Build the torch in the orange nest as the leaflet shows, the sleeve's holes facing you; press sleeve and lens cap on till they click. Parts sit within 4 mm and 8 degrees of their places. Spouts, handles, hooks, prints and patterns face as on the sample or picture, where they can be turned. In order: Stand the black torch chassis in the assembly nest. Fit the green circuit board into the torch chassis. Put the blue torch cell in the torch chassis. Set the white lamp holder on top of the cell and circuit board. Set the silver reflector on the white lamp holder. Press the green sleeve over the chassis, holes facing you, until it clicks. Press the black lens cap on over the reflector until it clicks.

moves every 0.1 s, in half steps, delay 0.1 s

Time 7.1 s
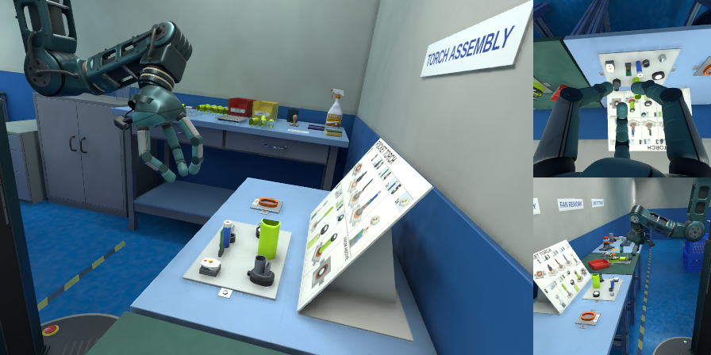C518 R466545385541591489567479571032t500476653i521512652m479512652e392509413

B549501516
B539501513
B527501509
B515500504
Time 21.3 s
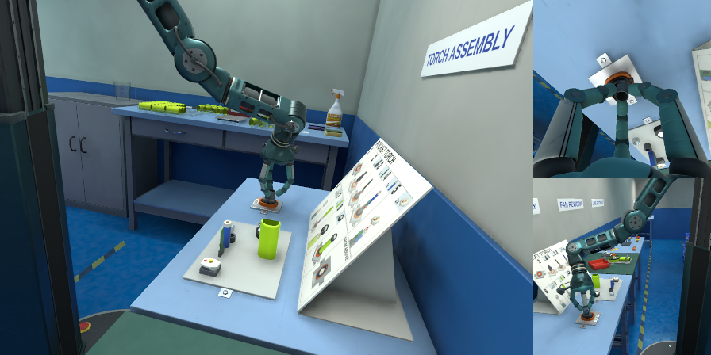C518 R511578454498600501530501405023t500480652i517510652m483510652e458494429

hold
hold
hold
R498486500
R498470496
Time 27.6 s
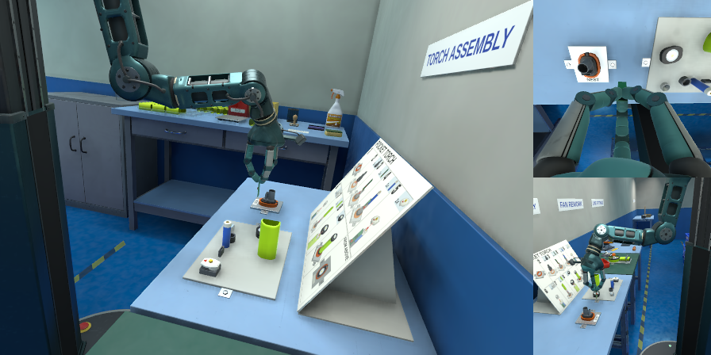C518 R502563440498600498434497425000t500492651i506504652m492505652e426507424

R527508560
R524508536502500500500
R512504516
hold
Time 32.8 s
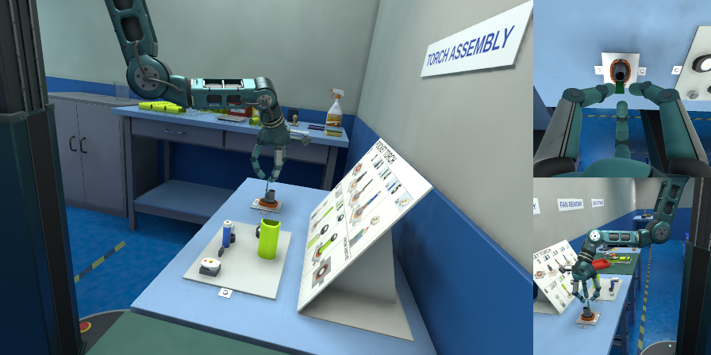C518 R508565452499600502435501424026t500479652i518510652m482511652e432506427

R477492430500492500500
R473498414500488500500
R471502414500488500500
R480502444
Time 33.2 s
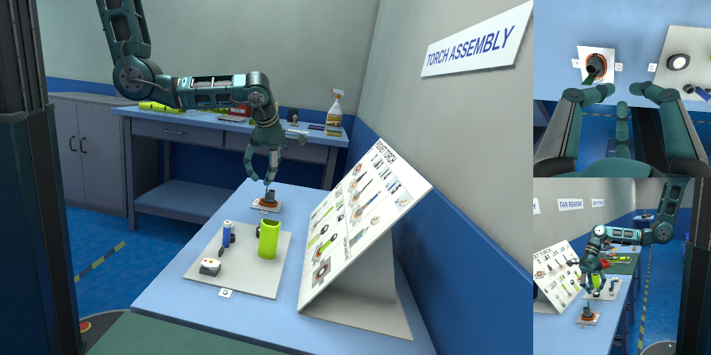C518 R503563437500600502440502420026t500479652i518511652m481511652e427507423

R494500480498498502500
hold
hold
hold
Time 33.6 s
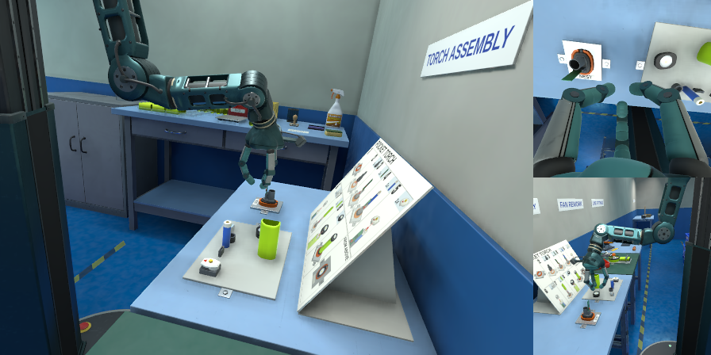C518 R501563432499600502442501419026t500479652i519511652m481511652e426507421

hold
R504500514t500505500i496498500m503498500
R510502532500504498500
R516502554498510498500i496498500
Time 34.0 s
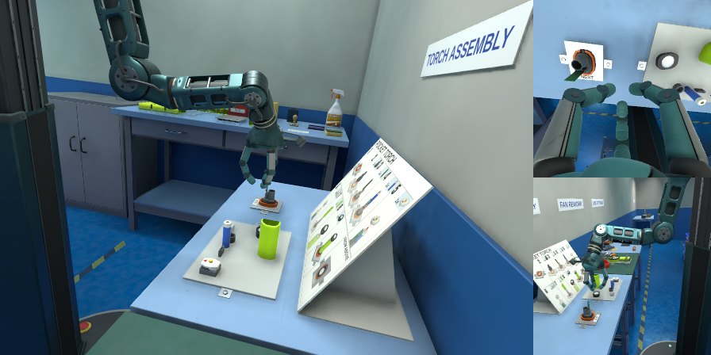C518 R502563434499600501442501419023t500481652i517510652m483510652e426507422

R519502568498514500500t500505500i496498500m504498500
R521502574498512500500i496498500
R519500568500506498500t500505500i496498500m504498500
R516502550500504498500t500505500i496498500m504498500
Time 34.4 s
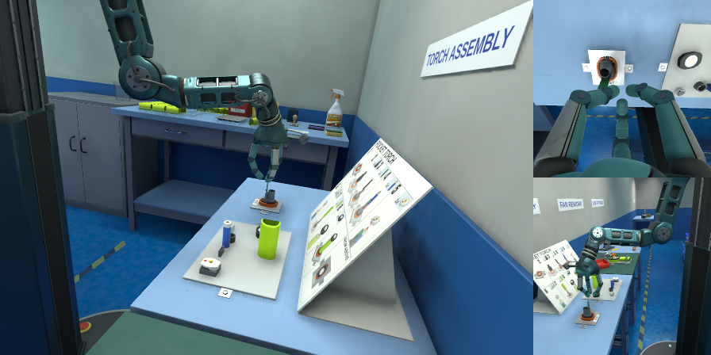C518 R506564448499600500435499424013t500487652i513507652m486508652e429507425

R510502532t500505500i496498500m504498500
R504502516t500505500i496498500m504498500
Rt500505500i496497500m504498500
R500500500i495497500m504498500
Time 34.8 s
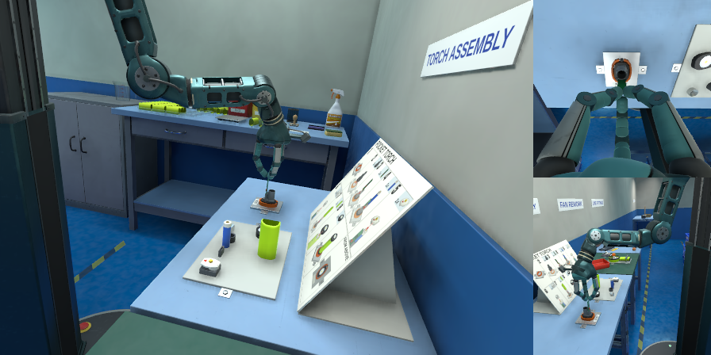C518 R508564454500600500434500425003t500493653i509505653m490506652e432506427

Rm504498500
Rm505497500
R498502500t500506497i493496496m505497497
R496506500m505497496
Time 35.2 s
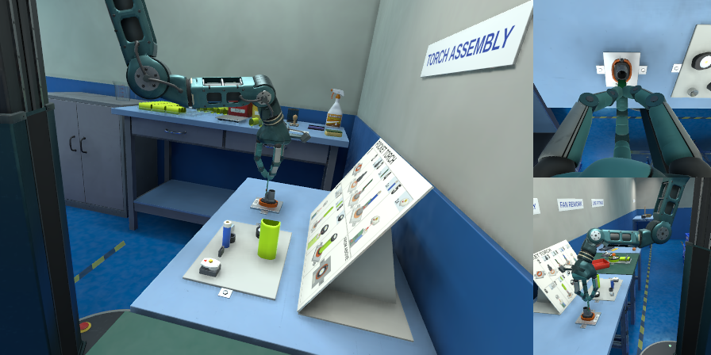C518 R508564454500600500434500425000t500493654i507504654m492504654e431506427

R496510500
R496510500i493496496m505497497
R496514500
R498516502t500507496i492495495m508496496
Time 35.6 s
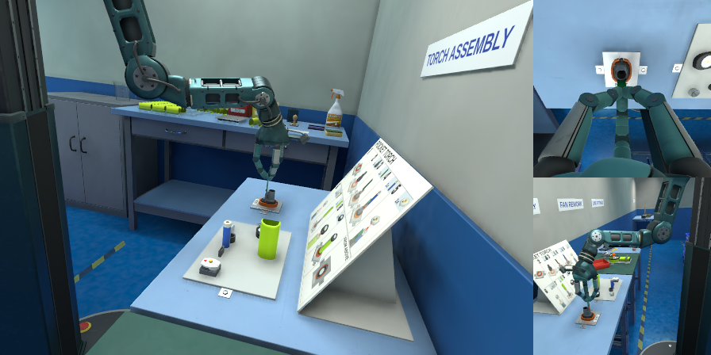C518 R507565454501600500434500425000t500493653i507504653m492504653e431506427

R498516502t500511494i487492492m513493493
R498518502t500515493i484491490m515491491
hold
R502500502500500500500t500513493
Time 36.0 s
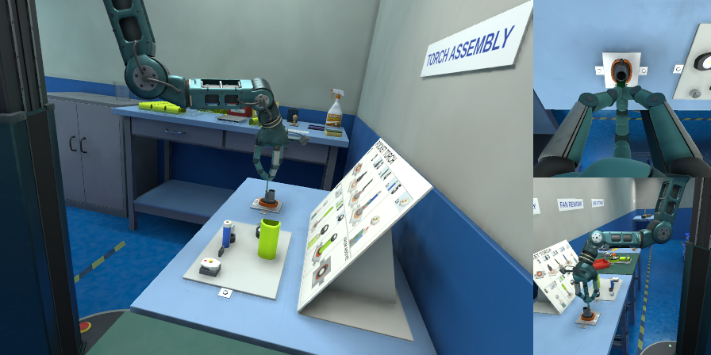C518 R507566454501600500434501425000t500494653i506503652m493504652e431506427

R500500500500500502500
hold
R500502500
hold
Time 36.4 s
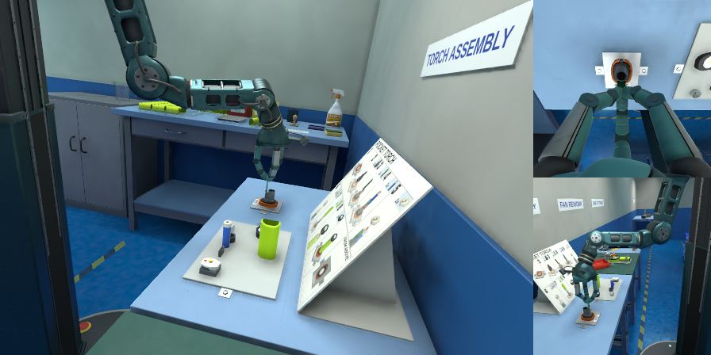C518 R507567454500600500434500425000t500494653i506504653m493504653e431506427

R498498500
R498496500m514492491
R496490494t500506495i491495494m508495494
R494482484t500494498i504502498m496502498
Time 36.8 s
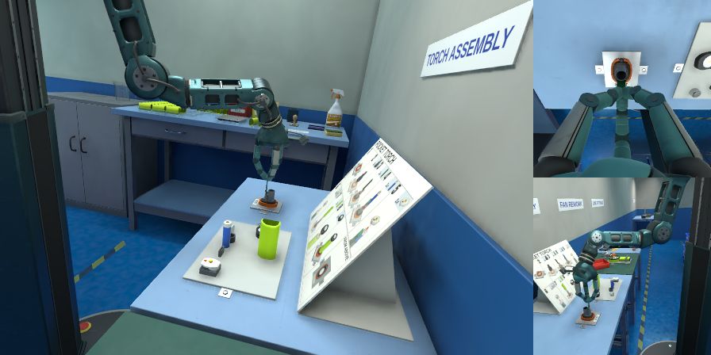C518 R507566454500600500434500425000t500494653i506504653m493504653e431506427

R486482460t500485499i512507500m489507500
R479486436t500486500i513507500m488507500
R473494416m491505502
R471498404
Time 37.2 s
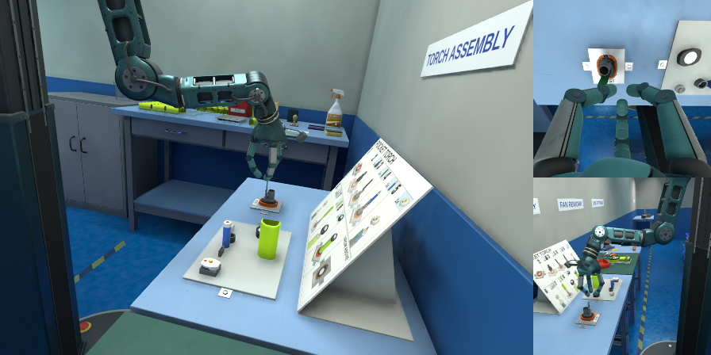C518 R504563444501600500434501425022t500480652i516509652m484509652e427507425

R469504400
R469508400i500500501
R469512400500498502500t500501500
R467514402500496502500
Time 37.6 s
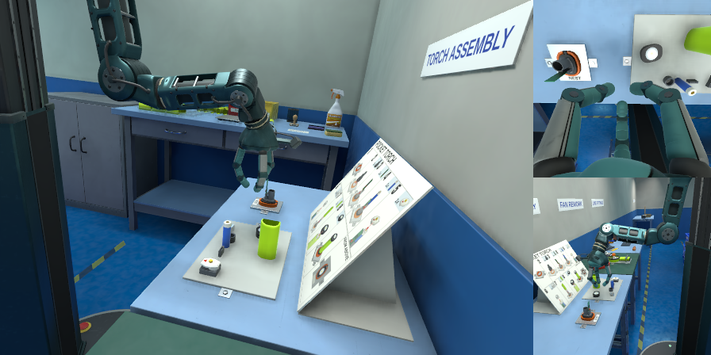C518 R497564422501600501434501425027t500478652i519511653m482511653e420508421

R467518402498492502500
R467522404498488500500
R469518412498490500500
R471512424
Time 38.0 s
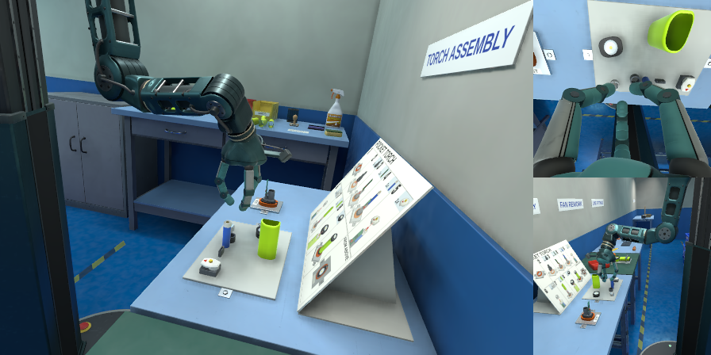C518 R490568402501600501439501421026t500479652i519511653m481511653e420508418

R476508444498498502500
R486506464
R494504482
hold
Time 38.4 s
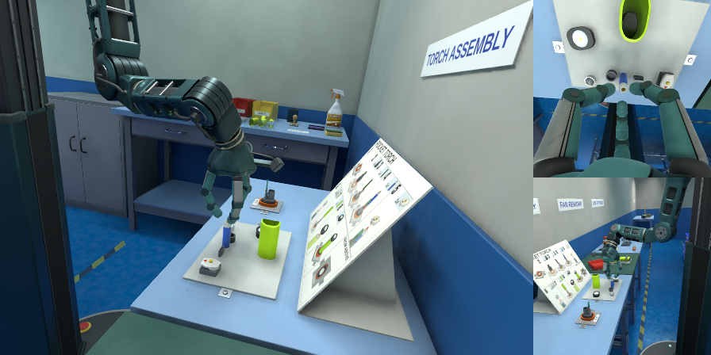C518 R485569391500600500440500420026t500479652i519511653m481511653e421508415

hold
hold
R500508502
R500518502
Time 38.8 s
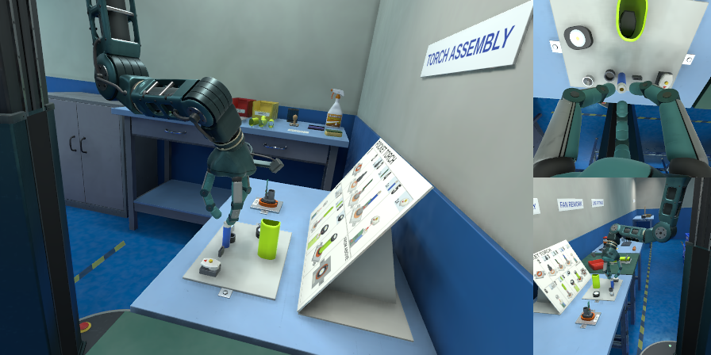C518 R485570390500600500440500420026t500479652i519511653m481511653e421508414

R500524502
R500522500
R500516500
R500512500
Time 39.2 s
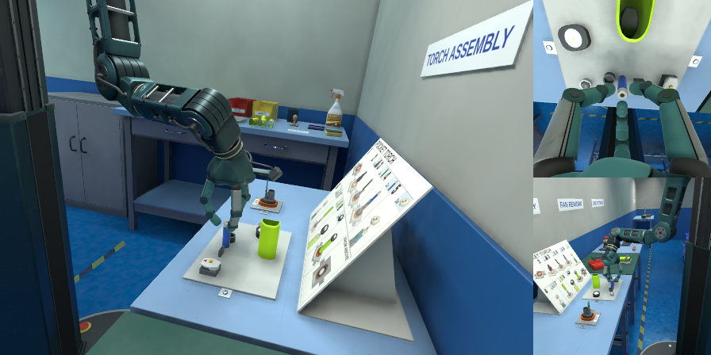C518 R485574391500600500440500420026t500479652i519511653m481511653e421508414

hold
hold
hold
Rt500504500i495497499m505497499
hold
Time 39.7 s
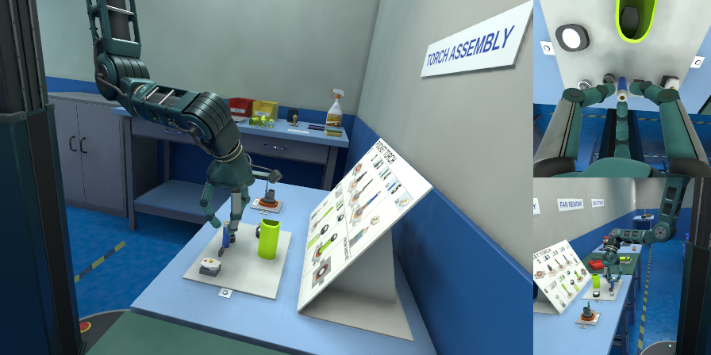C518 R485575391500600500440500420026t500479652i519511653m482511653e422508414

Rt500504501i495497500m505497500
Rt500504500i496498500m504498500
Rt500505500i496498500m504498500
Rt500501500i499499500m501500500
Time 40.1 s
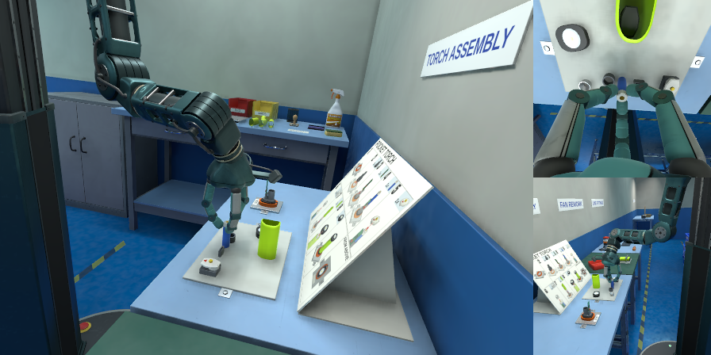C518 R485575391500600500440500420014t500485653i514508653m487508653e422508414

Rt500504498i494497497m505497497
Rt500508496i490494494m510494494
Rt500510494i487492492m513493492
Rt500510495m512493493
hold
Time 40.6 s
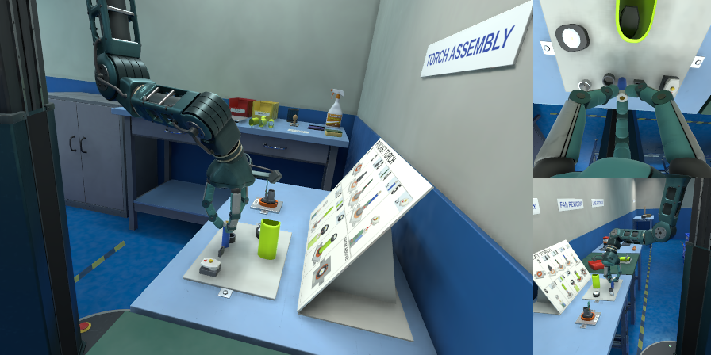C518 R485575391500600500440500420012t500486652i512507652m488507652e422508414

Rt500509496
hold
hold
R500482500
R502464502500498500500
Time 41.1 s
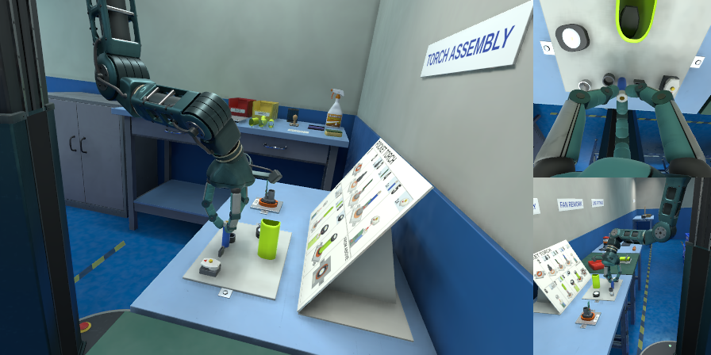C518 R485575391500600500440500420012t500486652i512507652m488507652e422508414

R508452516500488500500
R514446532500478500500
R526452548500470500500
R535464564500464500500
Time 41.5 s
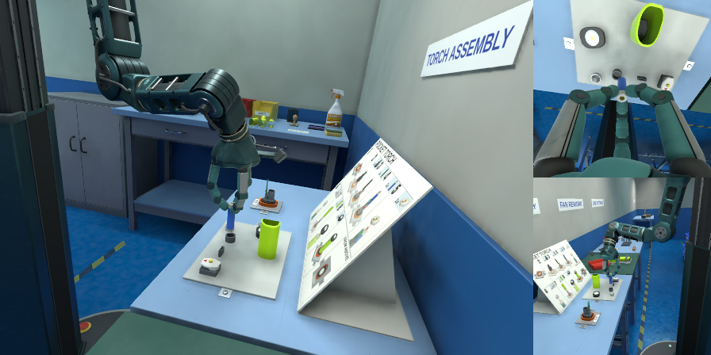C518 R487564395500600500450500414012t500486652i512507652m488507652e422508415

R541476576500462500500
R543484582502462500500
R545492586502464500500
R545498590500464500500
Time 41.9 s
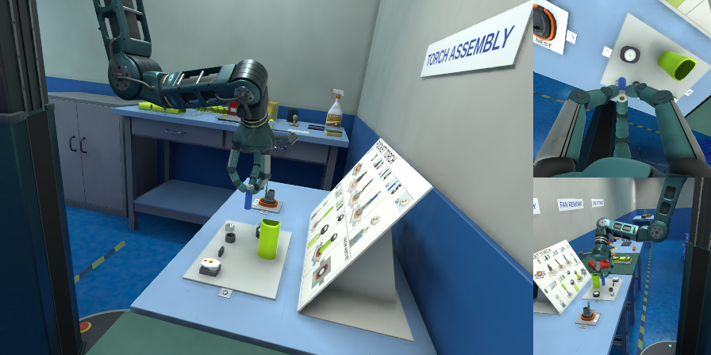C518 R496560412500600500476500403012t500486652i512507652m488507652e428506416

R543502594500462500500
R541504596502462500500
R539506598502464498500
R535506596502464498500
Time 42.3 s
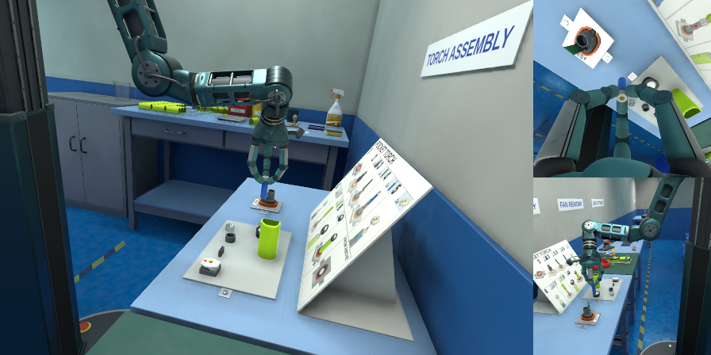C518 R506560432500600499503499400012t500486652i512507652m488507652e439504420

R527504588502466500500
R519500576502470500500
R510500556500478498500
R502500534500486498500
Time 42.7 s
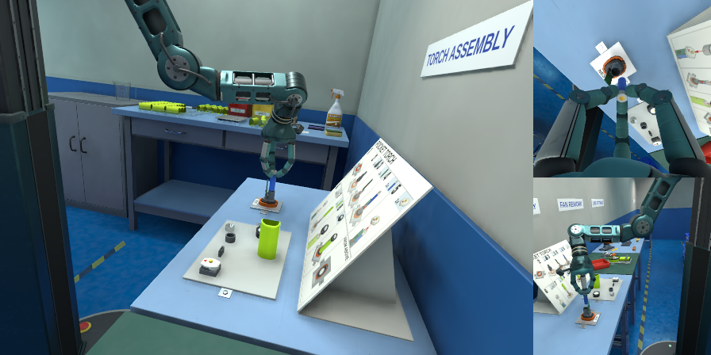C518 R511561450500600499527499404012t500486652i512507652m488507652e449499426

R500500516
R500500504502498500500
R500500500
hold
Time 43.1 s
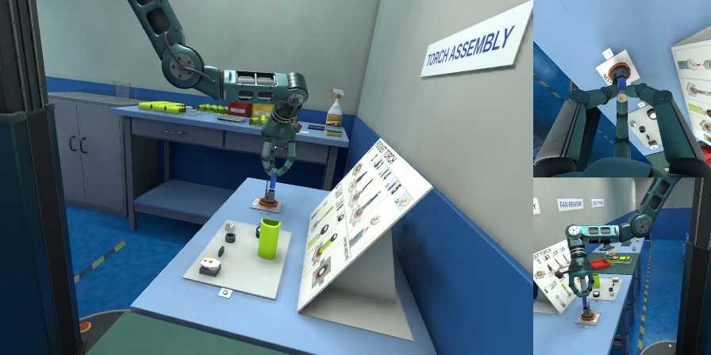C518 R511561454501600500531499405012t500486652i512507652m488507652e451498428

hold
R500504500
R498508500
R498510500
R500512500
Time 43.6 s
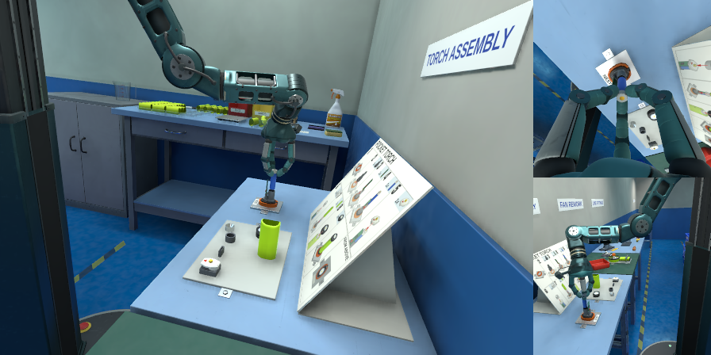C518 R511562454501600500531500405012t500486652i512507652m488507652e451498428

R500512500
R500510500
R500510500
R500510500
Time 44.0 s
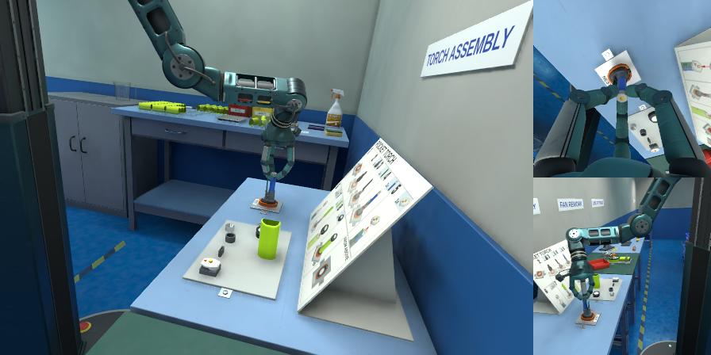C518 R511565454501600500531500405012t500486652i512507652m488507652e451498428

R500512500
R500510500
R500510500
R500510500
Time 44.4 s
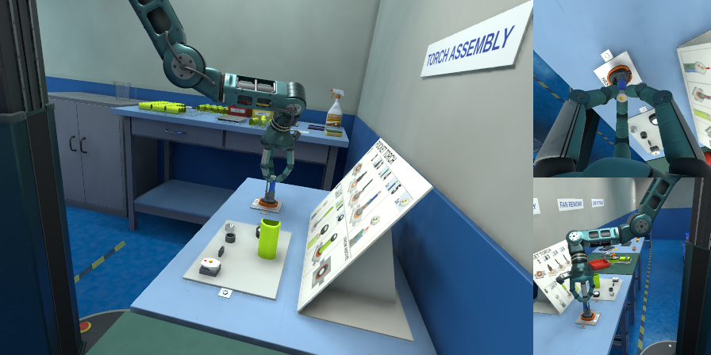C518 R511567454501600500531500405012t500486652i512507652m488507652e452498428

R500510500
R500512500
R500512500
R500508500
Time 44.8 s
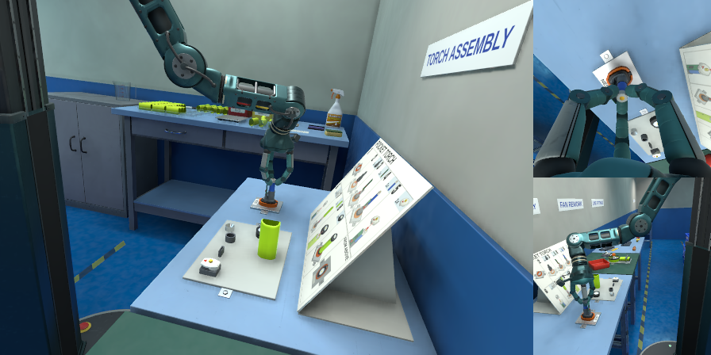C518 R511570454501600500531500405012t500486652i512507652m488507652e452497428

R500504500
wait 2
R500504500t500505498i494496497m506497497
Rt500501500i499500500m501500500
Rt500499500i501500500m499500500
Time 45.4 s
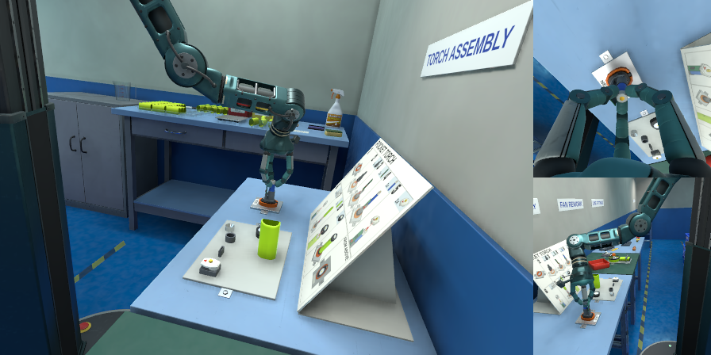C518 R511571454501600500531500405013t500485652i513508652m487507652e453497428

Rt500498500i501501500m499501500
Rt500498500i502501500m498501500
Rt500498500
Ri502501500m498501500
Rt500499500
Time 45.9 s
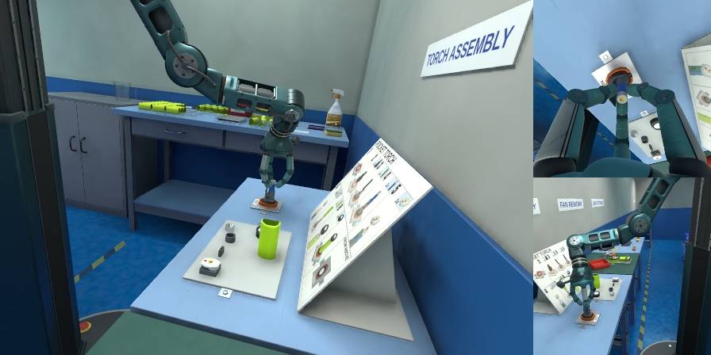C518 R511571454501600500531500405019t500482652i515509652m485509652e453497428

Rt500499500
Rt500499500m499501500
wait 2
R500482500t500495500i505503500m495503500
R500468498t500491500i508505500m492505500
R496466490
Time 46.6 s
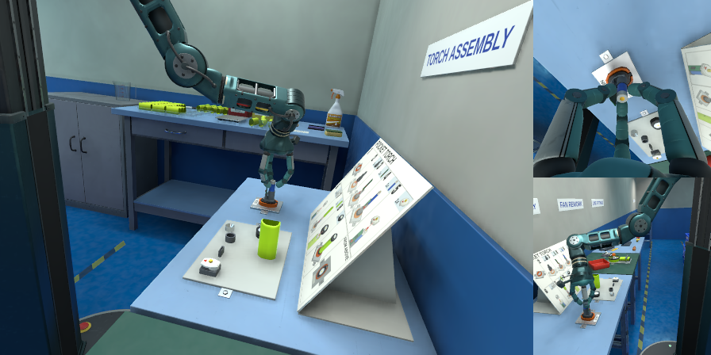C518 R511570454501600500531500405023t500480652i517510652m483510652e452497428

R492472478500504502500t500495500
R484484454500508502500
R477494430500512500500
R469504414500516500500
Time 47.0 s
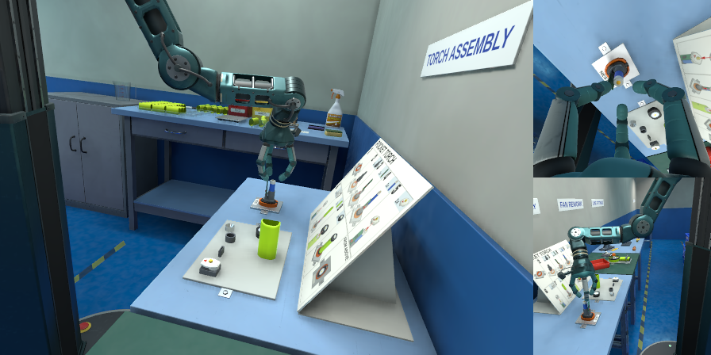C518 R509564448500600500529500404039t500472652i524514653m476514652e449499426

R465510404500520500500
R465514402498524500500
R465516402498526500500
R467520404498528502500
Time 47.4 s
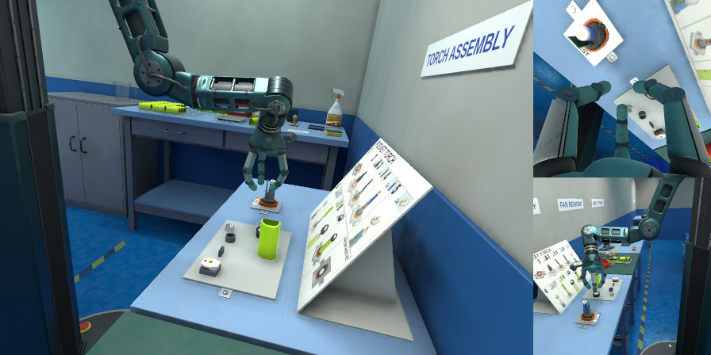C518 R502565428501600500514500401039t500472652i524514653m476514652e439504419

R467522402500530502500
R467524402500532500500
R465524402498536500500
R465522402498536500500
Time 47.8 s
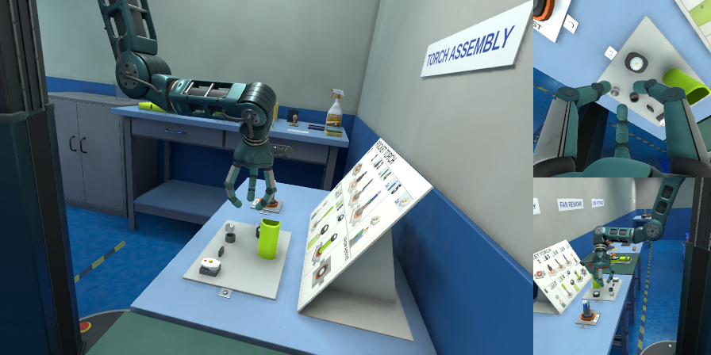C518 R495570407500600501492501400039t500472652i524514653m476514652e432505414

R467520402498536500500
R467520402498534502500
R467518404498530502500
R467514410498526500500
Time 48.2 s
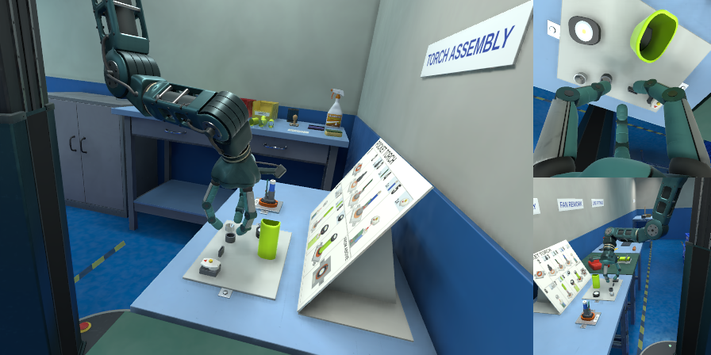C518 R487575386500600500466500406039t500472652i524514653m476514652e429505408

R471512422500522500500
R480510442500514500500
R486506462498508500500
R492502482
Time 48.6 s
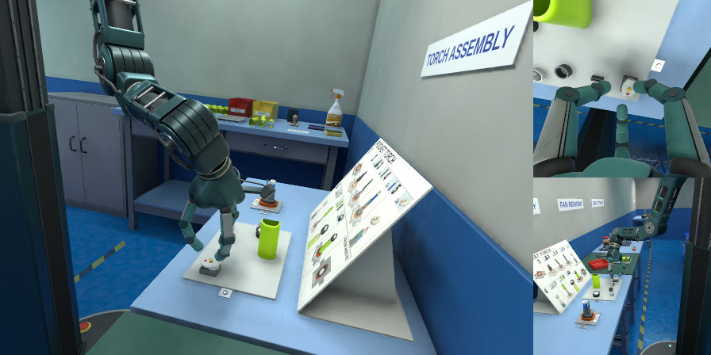C518 R481577370500600501451501413039t500472652i524514653m476514652e430504401

hold
hold
hold
hold
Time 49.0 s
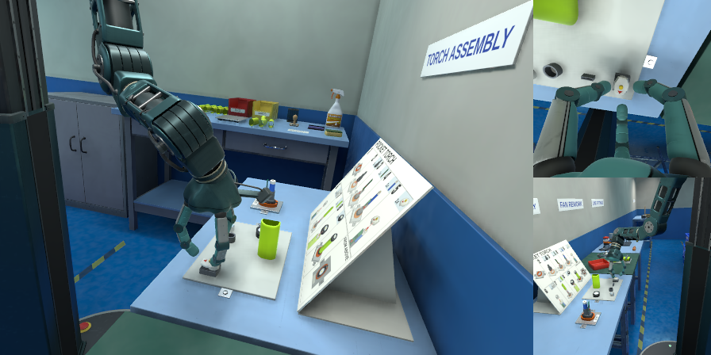C518 R480578367500600500450500413039t500472652i524514653m476514652e429503400

R500516502
R500528502
R502528500
R502518500
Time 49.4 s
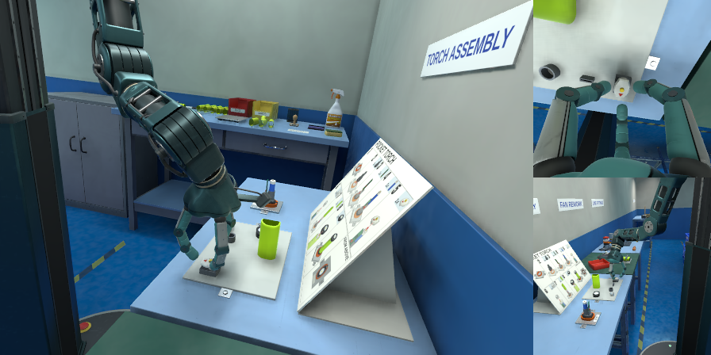C518 R480581367500600500450500413039t500472652i524514653m476514652e430503400

R500510500
hold
hold
hold
